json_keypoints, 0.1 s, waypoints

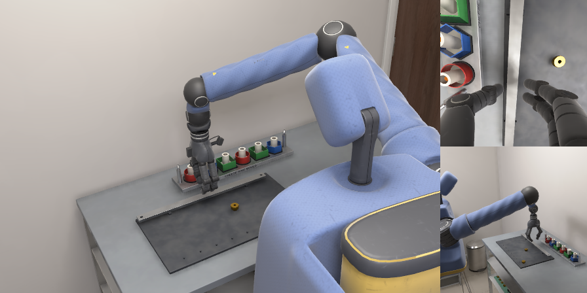R 768 84 879, 0 1 -100, -99 -11 0, 38, tips 0 -31 177, 15 29 178, -15 29 178. Base. Camera -563 487 1822, 82 -29 -50, -36 -93 -6
{"arm": {"points": [768.1, 83.1, 998.6, 797.0, 87.0, 878.6, 739.2, 80.5, 878.6], "thumb": [0.0, -31.4, 176.6], "index": [15.2, 29.2, 178.3], "middle": [-15.2, 29.3, 178.4]}, "base": [0.0, 0.0, 0.000]}

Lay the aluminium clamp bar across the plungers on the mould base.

{"arm": {"points": [770.2, 81.5, 980.8, 798.9, 85.5, 860.8, 741.3, 78.9, 860.8], "thumb": [0.0, -31.9, 176.6], "index": [15.2, 29.0, 178.1], "middle": [-15.2, 29.4, 178.4]}, "base": [-0.1, 0.6, 0.000]}
